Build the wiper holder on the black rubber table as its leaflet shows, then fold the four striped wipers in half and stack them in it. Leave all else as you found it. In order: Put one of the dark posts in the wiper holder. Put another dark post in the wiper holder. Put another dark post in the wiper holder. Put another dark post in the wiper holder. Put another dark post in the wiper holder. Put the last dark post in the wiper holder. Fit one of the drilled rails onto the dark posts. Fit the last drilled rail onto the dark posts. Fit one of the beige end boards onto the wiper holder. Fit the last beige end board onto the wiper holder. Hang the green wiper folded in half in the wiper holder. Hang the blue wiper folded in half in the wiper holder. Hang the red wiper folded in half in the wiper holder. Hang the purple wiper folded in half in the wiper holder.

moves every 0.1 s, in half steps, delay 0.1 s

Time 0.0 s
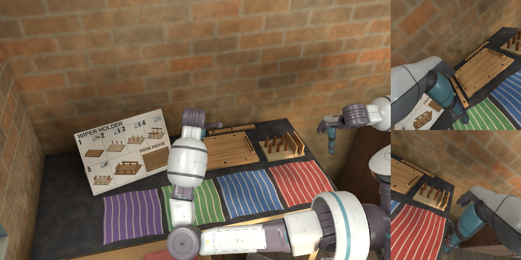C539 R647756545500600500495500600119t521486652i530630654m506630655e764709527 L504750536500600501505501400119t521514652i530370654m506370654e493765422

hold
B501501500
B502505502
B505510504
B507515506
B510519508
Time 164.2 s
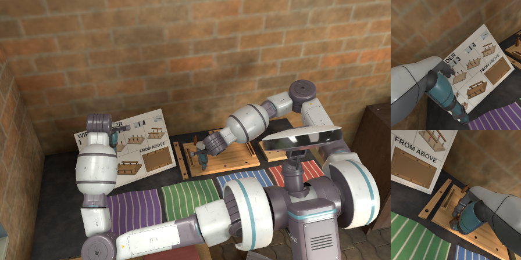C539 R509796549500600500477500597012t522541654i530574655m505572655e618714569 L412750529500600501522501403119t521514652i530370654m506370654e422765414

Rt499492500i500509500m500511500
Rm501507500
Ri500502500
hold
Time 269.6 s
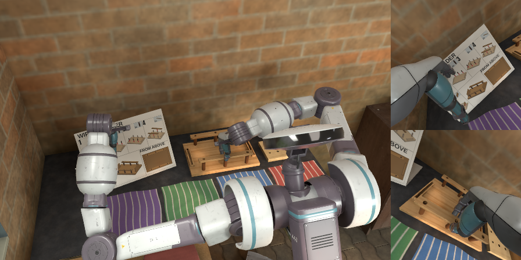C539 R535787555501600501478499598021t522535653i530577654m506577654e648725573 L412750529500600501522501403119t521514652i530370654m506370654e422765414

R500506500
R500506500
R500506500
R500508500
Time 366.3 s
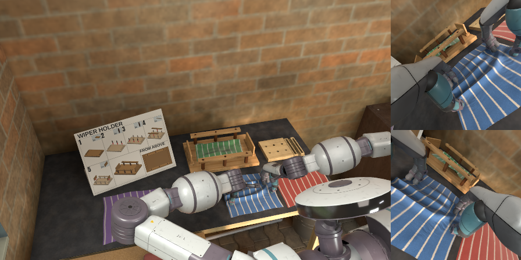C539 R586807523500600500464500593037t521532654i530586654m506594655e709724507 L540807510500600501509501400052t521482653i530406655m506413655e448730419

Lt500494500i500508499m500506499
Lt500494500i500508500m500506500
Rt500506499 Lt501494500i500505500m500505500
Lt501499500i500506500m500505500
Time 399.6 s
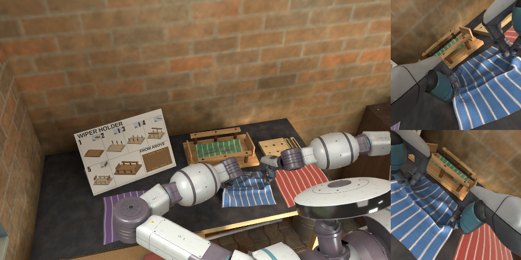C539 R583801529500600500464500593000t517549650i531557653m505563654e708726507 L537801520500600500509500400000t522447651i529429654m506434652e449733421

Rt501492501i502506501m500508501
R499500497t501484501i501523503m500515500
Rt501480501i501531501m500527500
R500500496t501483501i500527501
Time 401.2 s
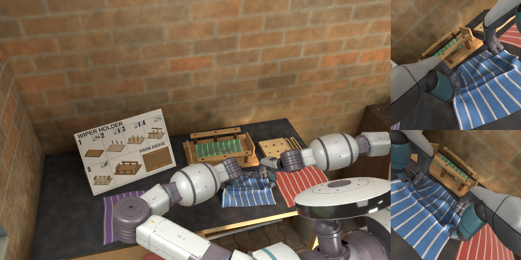C539 R583802527500600500464500593050t521523653i529593654m506594655e708727507 L537801520500600500509500400000t523447651i530429654m506434652e449733421

R500512500
R500512500
R500512500
R500510500
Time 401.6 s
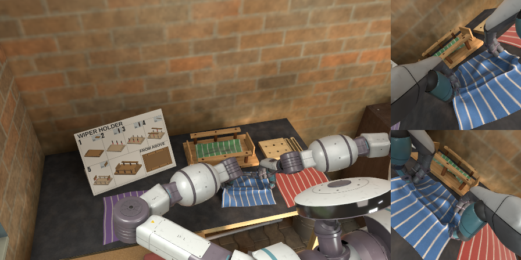C539 R583805527500600500464500593050t521523653i529593654m506594655e707729508 L537801520500600500509500400000t523447651i530429654m506434652e449733421

R500506500
hold
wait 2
R500502500
R500504500
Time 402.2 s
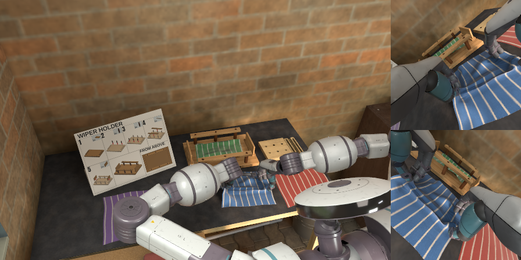C539 R583806527500600500464500593050t521523653i529593654m506594655e707729508 L537801520500600500509500400000t523447651i530429654m506434652e449733421

R500508500
R500508500
R500508500
R500508500
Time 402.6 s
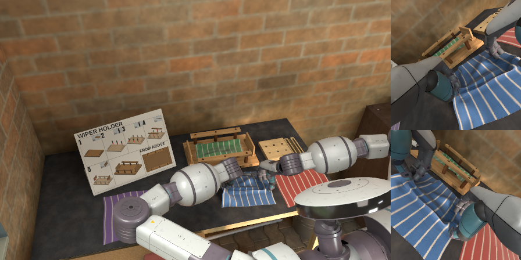C539 R583807527500600500464500593050t521523653i529593654m506594655e707730508 L537801520500600500509500400000t523447651i530429654m506434652e449733421

R500508500
hold
Rt500500501
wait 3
Rt500502500i500499500m500498500
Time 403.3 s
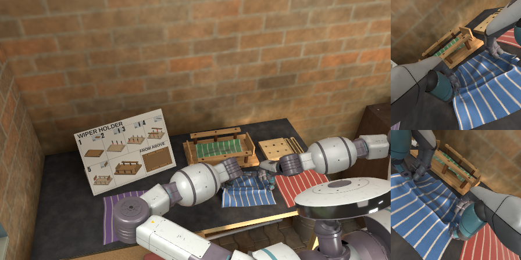C539 R582807528500600500464500593049t521523654i529593654m506593654e707730508 L537801519500600500509500400000t523447651i530429654m506434652e449733421

Rt500505500i500495500m500495500
Rt500506500
Ri500496500m500499500
Rt500506500i500496500
Rt500507499i500496500m500501500
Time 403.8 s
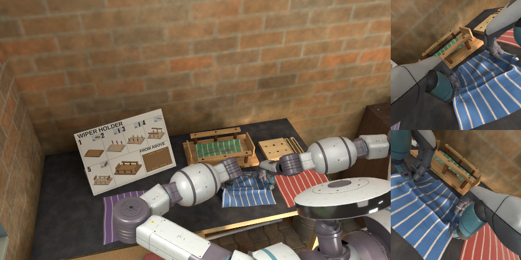C539 R582807528500600500464500593045t521525654i529588654m506592655e707730508 L537801519500600500509500400000t523447651i530429654m506434652e449733421

Rt500502499i500496500
Ri500496500
Ri500496500
Ri500496500
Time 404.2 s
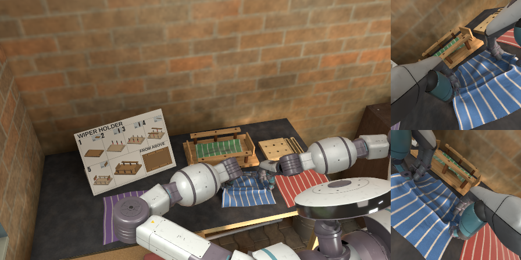C539 R582807528500600500464500593041t521526653i529582654m506592654e707730508 L537801519500600500509500400000t523447651i530429654m506434652e449733421

Rt501500500i500495500
R500508500i500495500
Ri500495500
Ri500495500
Ri500494500
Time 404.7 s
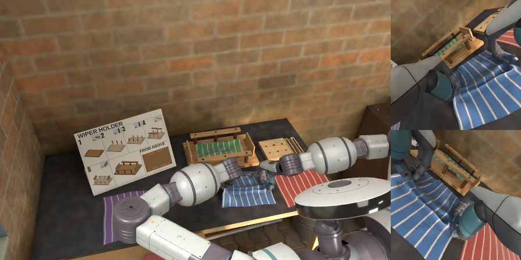C539 R582807528499600500464499593039t521526653i529577655m506592654e707730508 L537801519500600500509500400000t523447651i530429654m506434652e449733421

Rt500501500i501493499
Ri501492499
R501510496i500491499
hold
Ri500491499
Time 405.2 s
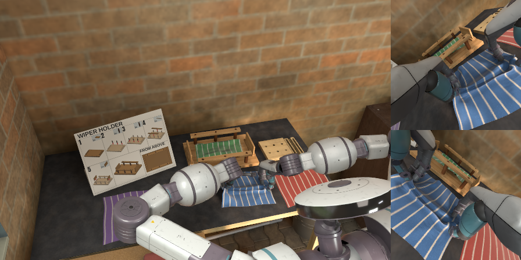C539 R582807528499600501464499593037t521526653i530574656m506592654e707731508 L537801520500600500509500400000t523447651i530429654m506434652e449733421

R501510496i500489498
R501508496i500489498
Rt500502500m500499500
R501508496t501510498i499491496m500496499
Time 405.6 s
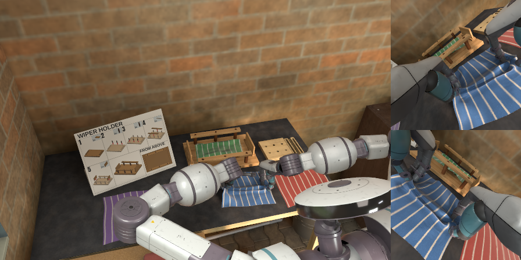C539 R582807528499600501464499593033t521526653i530566656m506593655e707731508 L537801520500600500509500400000t523447651i530429654m506434652e449733421

Rt501519496i499488494m500493498
Rt502525494i499486493m500491498
R501508498m500492499
Rt501516496i500490496m500494499
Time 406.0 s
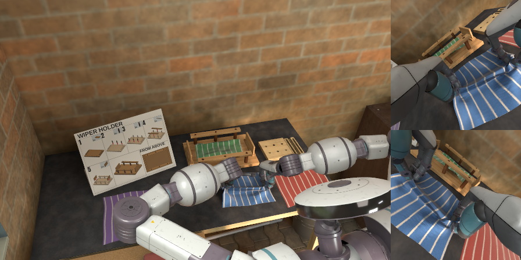C539 R582808528499600500464500593014t522538651i529558652m506586653e707731508 L537801520500600500509500400000t523447651i530429654m506434652e449733421

Ri500489496m500496499
Rt502517496i499487496m500496500
R501508503t502517495
Rt502518495m500497500
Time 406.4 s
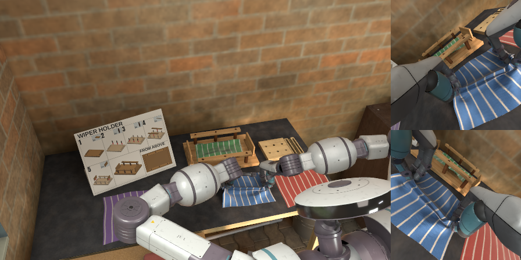C539 R582808527499600500464500593010t521539652i528558653m506581652e707731508 L537801519500600500509500400000t523447651i530429654m506434652e449733421

Rt503521494m500496500
hold
Rm500497500
Rt503522493m500498499
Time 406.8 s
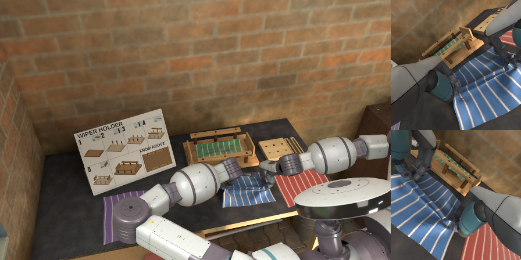C539 R582808527499600500464500593008t520539652i526558653m506576652e707731508 L537801519500600500509500400000t523447651i530429654m506434652e449733421

Rm500498499
R504508501
R504506501m500499500
R504504501
R502502501
R502500501t503522493i503487494
hold
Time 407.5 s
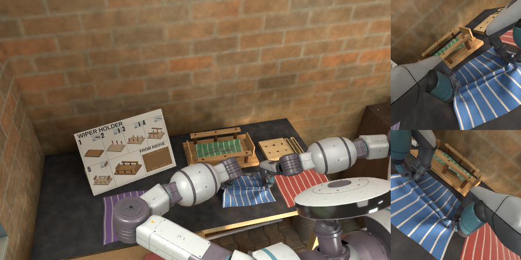C539 R582808528499600500464500593006t520540652i526558653m506574652e707731508 L537801520500600500509500400000t523447651i530429654m506434652e449733421

R502496501
R500494500i494489495m500499500
R499490502i493490496
R499488504
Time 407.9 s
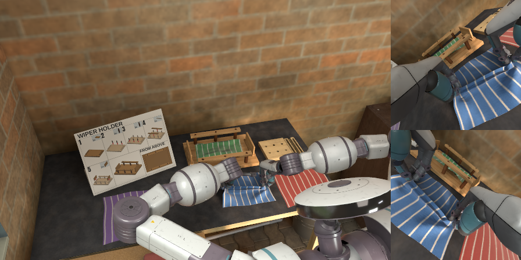C539 R583807528500600500464500593000t517546651i533558653m506574652e707730508 L537801520500600500509500400000t523447651i530429654m506434652e449733421

R500484506t507516495i498486494m500499500
R499484508t508517495
R500486506
R498488506i494490495m500499500
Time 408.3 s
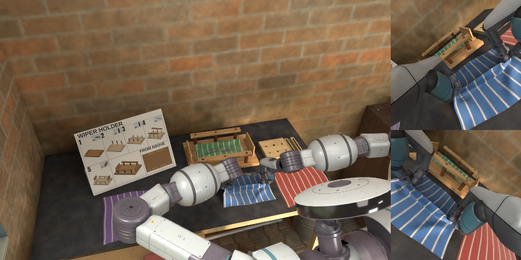C539 R582804529500600500464500593000t517548650i535556653m506573652e708729508 L537801520500600500509500400000t523447651i530429654m506434652e449733421

R499490504
hold
Ri500485493
hold
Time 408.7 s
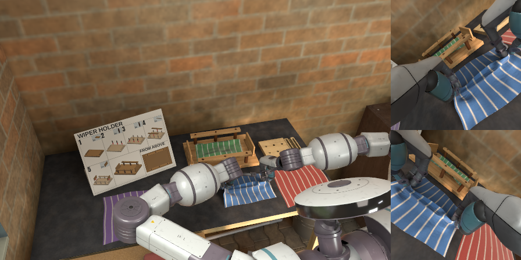C539 R582802529500600500464500593000t512550649i527561654m506573652e707728508 L537801520500600500509500400000t523447651i530429654m506434652e449733421

Rt510513496
Ri494489495
hold
hold
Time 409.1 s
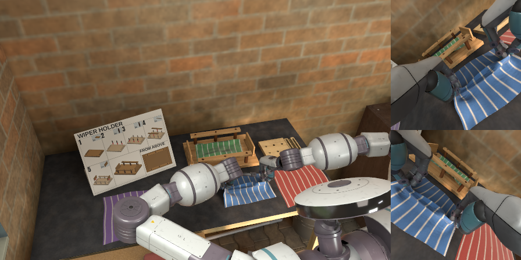C539 R582802529500600500464500593000t514551649i531559654m506572652e707729508 L537801520500600500509500400000t523447651i530429654m506434652e449733421

Ri500485494
hold
hold
hold
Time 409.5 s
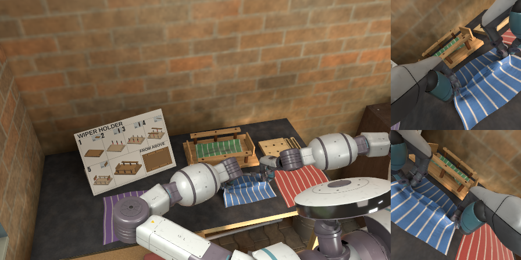C539 R582802529500600500464500593000t513550649i531558653m506573652e707729508 L537801520500600500509500400000t523447651i530429654m506434652e449733421

hold
R500492500 L500492500
R499484502 L500482500
R499470504e501482498 L500468500
R499462504e499474497 L500460500
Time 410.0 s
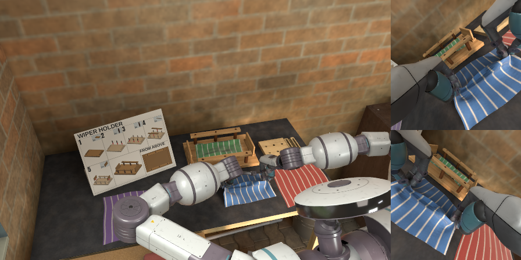C539 R582800530500600500464500593000t513550650i531557653m506573652e708728508 L537799520500600500509500400000t523447651i530429654m506434652e449732421

R498452506 L499448502
R495448507 L497444501
R492444510 L495440502e497464490
R488448508 L490444503
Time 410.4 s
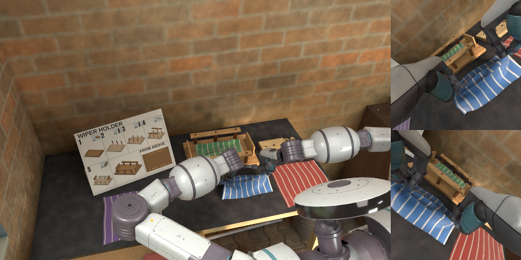C539 R581790531499600500464500593000t513550650i531557653m506573652e708723507 L537789520500600500509500400000t523447651i530429654m506434652e449728421

R483452511 L485444507
R475460514 L479454511
R467466520 L468460518
R461472524e461478513 L460468521
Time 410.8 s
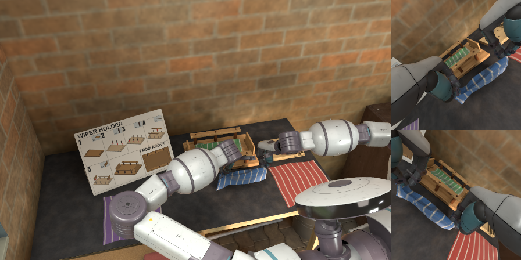C539 R577781533500600500464500593000t513550650i531557653m506573652e705719508 L534778521500600500509500400000t523447651i530429654m506434652e449722419

R462476522 L459472523
R465480519 L464478521e495492490
R475484516 L473482515e499486491
R483490511 L481488512e496494492
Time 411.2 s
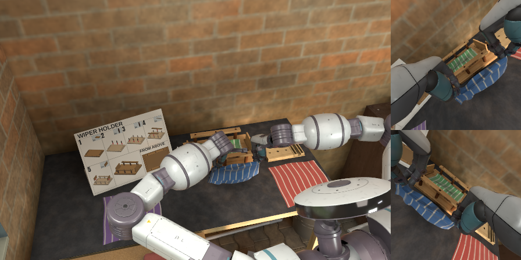C539 R570776537500600500464500593000t513550650i531557653m506573652e698715510 L526773526500600500509500400000t523447651i530429654m506434652e448721416

R492494505 L492494505e499500497
Le500500500
hold
L500500500
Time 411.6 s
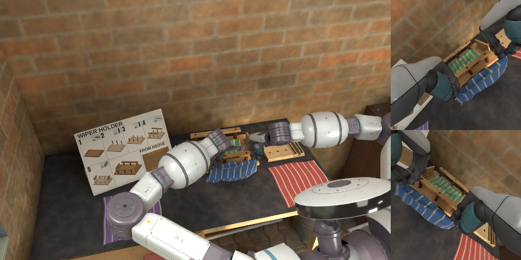C539 R568775539500600500464500593000t513550650i531557653m506573652e695714511 L524772527500600500509500400000t523447651i530429654m506434652e448720415

hold
hold
hold
hold
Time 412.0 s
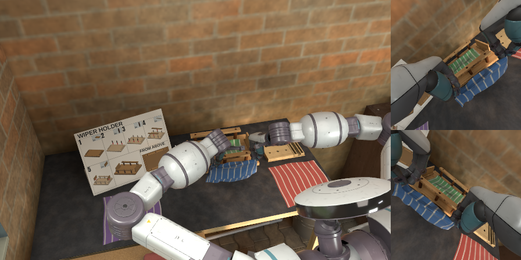C539 R568775539500600500464500593000t513550650i531557653m506573652e695714511 L524772527500600500509500400000t523447651i530429654m506434652e448720415

hold
hold
hold
hold
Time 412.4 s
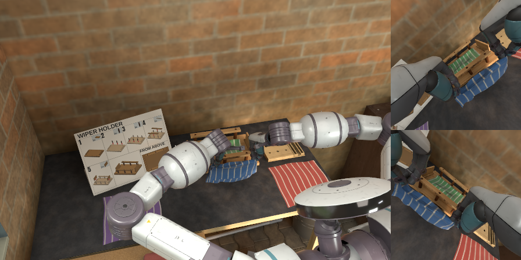C539 R568775539500600500464500593000t513550650i531557653m506573652e695714511 L524772527500600500509500400000t523447651i530429654m506434652e448720415

hold
hold
hold
R498500506 L498500506
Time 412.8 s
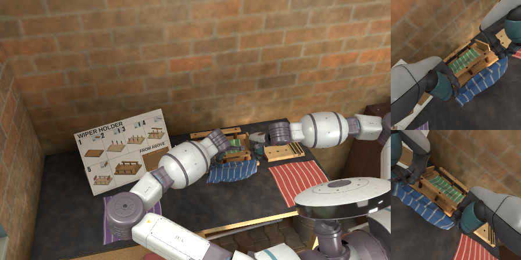C539 R568775539500600500464500593000t513550650i531557653m506573652e695714511 L524772527500600500509500400000t523447651i530429654m506434652e448720415

R495498513 L495498513
R490498520 L490498522
R488498526 L488496527503500499500
R486498531502500501500 L485496535
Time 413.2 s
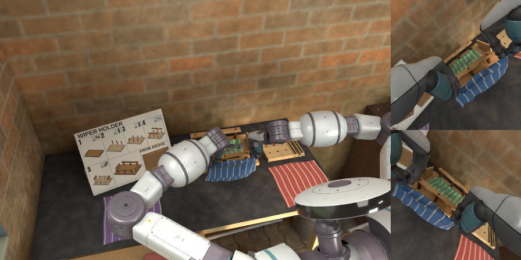C539 R567775541500600500464500593000t513550650i531557653m506573652e694714511 L523772530500600500509500400000t523447651i530429654m506434652e448720416

R484496537 L483494540
R483496539e481496506 L482494542502500501500e507496520
R483496539503500499500e481494506 L482496542e511494517
R485496539504500500500e483494504 L485498541504500501500
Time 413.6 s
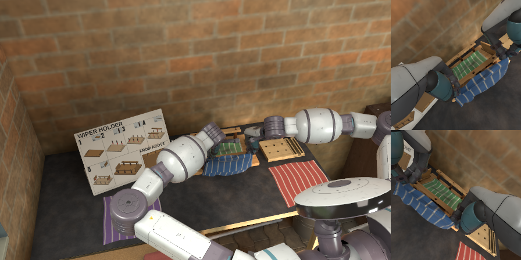C539 R564774549500600500464500593000t513550650i531557653m506573652e691715513 L519771538500600501509501400000t523447651i530429654m506434652e449721420

R486500537504500501500 L486500542
R488504538504500501500 L486504542506500500500
R490504539504500501500 L488504544
R489504541506500502500 L488506544506500500500
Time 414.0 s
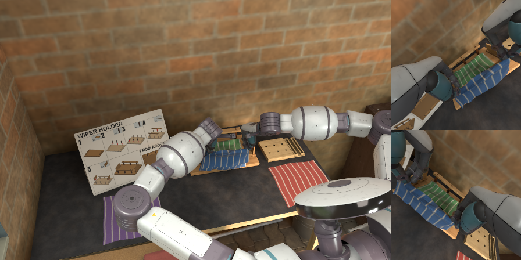C539 R561774556500600503464497593000t513550650i531557653m506573652e687715514 L516771546500600504509504400000t523447651i530429654m506434652e452721423

R489506541506500502500 L490506543e513502522
R490510537506500502500 L489510541506500502500e512502519
R490512537 L490512539506500500500e509506516
R491516535505500504500e490510505 L490522537506500500500
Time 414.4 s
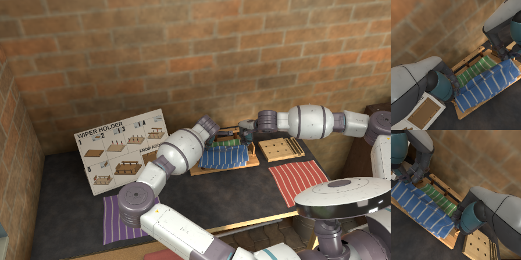C539 R559776565498600506464494593000t513550650i531557653m506573652e685716515 L514772555499600507509507401000t523447651i530429654m506434652e454722428

R492522533506500502500 L491526535506500500500
R493520531507500503500 L491526535506500500500
R495528530506500502500m500499500 L493530531506500500500
R495528530505500504500 L493532531506500500500
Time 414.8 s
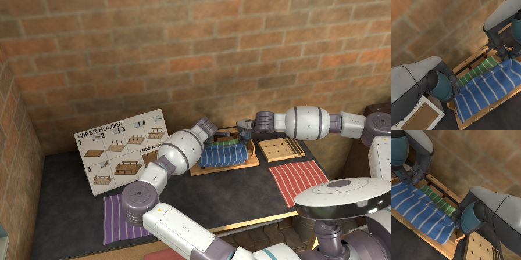C539 R557780571497600509464490593000t513550650i531557653m506572652e683719516 L512778563500599510509510401000t523447651i530430654m506434652e456725431

R493530529506500502500 L494530532508500501500
R494530528507500503500 L493534531508500501500
R493532525507500503500e492516504 L494534528508500501500
R495532526507500503500e492516504 L492536527508500501500
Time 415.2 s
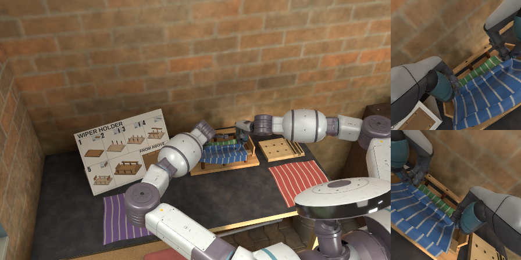C539 R556786577495599513464486592000t513550650i531557653m506572652e681723517 L511784569499599515509515401000t523447651i530430654m506434652e457730434

R493530523507500503500e492518504 L495536526508500501500
R495534524507500503500e497522503 L495538526508500501500
R495530526507500503500 L493532529
R494524532507500503500 L492528533506500500500
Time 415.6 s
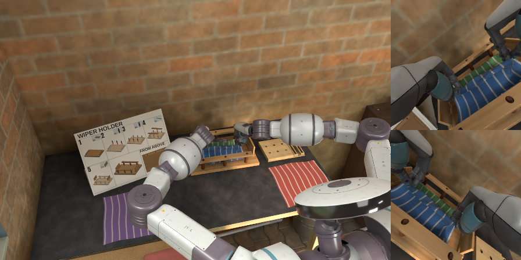C539 R555792583494598518465481592000t513550650i531557653m506572652e680727517 L509791575499598520509520402000t523447651i530430654m506434652e459734436

R492516533506500502500 L490518537506500500500
R494514532506500502500 L491516535506500502500e515508518
R493510529 L493512531504500501500e513504516
R495508524503500503500 L495508524504500501500e510504512
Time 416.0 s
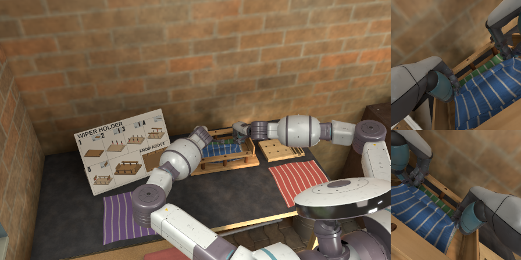C539 R553796589492597521465477591000t513550650i531557653m506572652e677730518 L507795582498597523509523403000t523447651i530430654m506434652e461738440

R496502516 L497506518
R499502508502500501500
hold
hold
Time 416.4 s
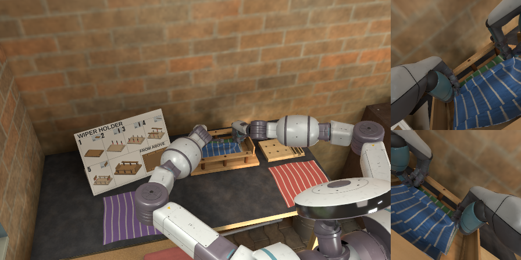C539 R553797592492597522465476591000t513550650i531557653m506572652e676732519 L507796585498597524509524403000t523447651i530430654m506434652e463739442

hold
hold
R499502502 L500502500
R498502506
R497504507 L500504500
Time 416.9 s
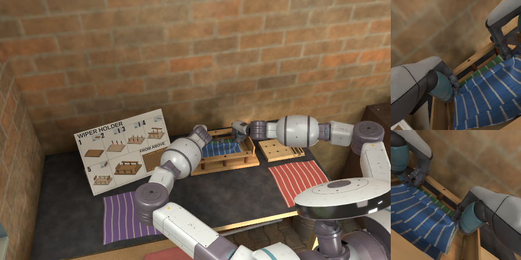C539 R553797593492597523465476591000t513550650i531557653m506572652e676732519 L507796585498597524509524403000t523447651i530430654m506434652e463739442

R496504509 L500504500
R499504508 L500506500
R500502506
hold
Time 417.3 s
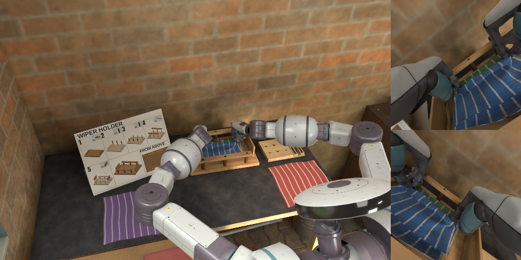C539 R552797594492597523465476590000t513550650i531557653m506572652e675732519 L507797585498597524509524403000t523447651i530430654m506434652e463739442

hold
hold
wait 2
Rt510511497i498491496m500501500 Lt501487495i500511496m501502499
Rt509501500i499506501m500504501 L501500498t500499499i500503498m500495501
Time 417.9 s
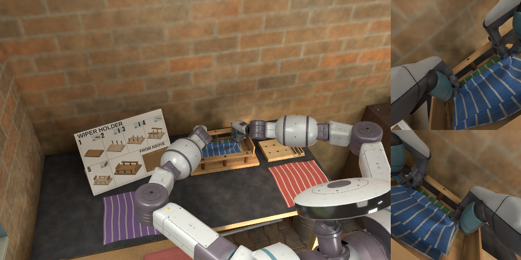C539 R552797594492597523465476590000t513550650i531557653m506572652e675733519 L507797585498597524509524403000t523447651i530430654m506434652e463739442

Rt508489503i500517502m500508502 Lt499513502i500493500m500488502
Rt508485504i500518501m500508502 L499500497t498518503i500489501m500486502
R501502498t508484504i499523500 L499500497t499518502i500488501
Rt502491501i499514499m500504501e498490499 Lt500510501i500494501
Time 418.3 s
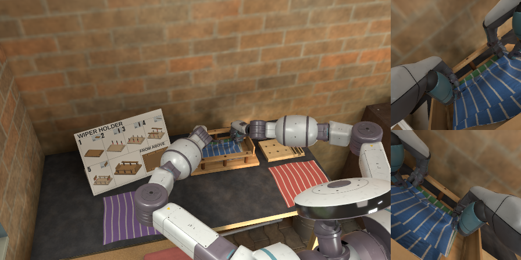C539 R552797594492597523465476590015t521540653i531572655m506579654e675733519 L507797585498597524509524403017t521460653i530422654m506421654e463739442

Rt500497500i499507500 L501500498t500503500
R500498500 L501500498
Rm500503501
R500498500i500499500m500502501 L500500500
